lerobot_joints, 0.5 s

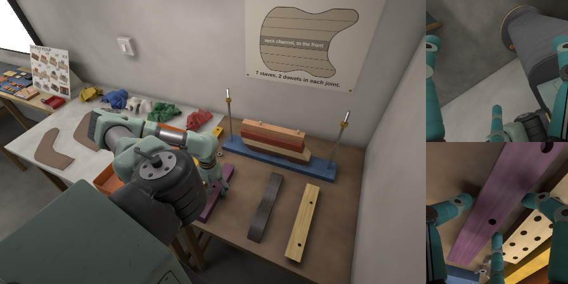R joints 80 9 130 123 100 77 6, 211 -467 31, 0 0 -100, 99 16 0, 72, tips 0 -44 147, 38 22 147, -38 22 147. L joints 129 40 -82 112 -100 136 -61, 340 177 532, 0 0 -100, 0 -100 0, 142, tips 0 82 147, 71 -41 147, -71 -41 147. Torso joints 475. Base. Camera -165 -105 787, 49 -52 -70, -80 -59 -11
{"right_j1.pos": 79.7, "right_j2.pos": 9.1, "right_j3.pos": 129.7, "right_j4.pos": 123.0, "right_j5.pos": 100.0, "right_j6.pos": 77.5, "right_j7.pos": 6.1, "right_grip.pos": 51, "right_thumb_x.pos": 0.0, "right_thumb_y.pos": -44.2, "right_thumb_z.pos": 146.6, "right_index_x.pos": 38.4, "right_index_y.pos": 22.1, "right_index_z.pos": 146.5, "right_middle_x.pos": -37.9, "right_middle_y.pos": 22.0, "right_middle_z.pos": 146.7, "left_j1.pos": 128.7, "left_j2.pos": 40.4, "left_j3.pos": -81.9, "left_j4.pos": 112.3, "left_j5.pos": -99.8, "left_j6.pos": 136.2, "left_j7.pos": -60.7, "left_grip.pos": 100, "left_thumb_x.pos": 0.0, "left_thumb_y.pos": 82.0, "left_thumb_z.pos": 146.6, "left_index_x.pos": 71.1, "left_index_y.pos": -41.0, "left_index_z.pos": 146.5, "left_middle_x.pos": -71.1, "left_middle_y.pos": -41.0, "left_middle_z.pos": 146.5, "t1.pos": 475.2, "forward.pos": 0.0, "left.pos": 0.0, "turn_left.pos": 0.0}

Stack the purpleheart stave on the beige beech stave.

{"right_j1.pos": 80.1, "right_j2.pos": 9.6, "right_j3.pos": 130.6, "right_j4.pos": 122.7, "right_j5.pos": 100.7, "right_j6.pos": 76.2, "right_j7.pos": 6.0, "right_grip.pos": 33, "right_thumb_x.pos": 0.0, "right_thumb_y.pos": -31.5, "right_thumb_z.pos": 145.1, "right_index_x.pos": 24.7, "right_index_y.pos": 13.7, "right_index_z.pos": 143.8, "right_middle_x.pos": -24.2, "right_middle_y.pos": 13.5, "right_middle_z.pos": 144.0, "left_j1.pos": 128.8, "left_j2.pos": 40.3, "left_j3.pos": -82.0, "left_j4.pos": 112.1, "left_j5.pos": -99.8, "left_j6.pos": 136.3, "left_j7.pos": -60.8, "left_grip.pos": 100, "left_thumb_x.pos": 0.0, "left_thumb_y.pos": 82.0, "left_thumb_z.pos": 146.6, "left_index_x.pos": 71.1, "left_index_y.pos": -41.1, "left_index_z.pos": 146.5, "left_middle_x.pos": -71.1, "left_middle_y.pos": -41.0, "left_middle_z.pos": 146.5, "t1.pos": 474.6, "forward.pos": 0.0, "left.pos": 0.0, "turn_left.pos": 0.0}
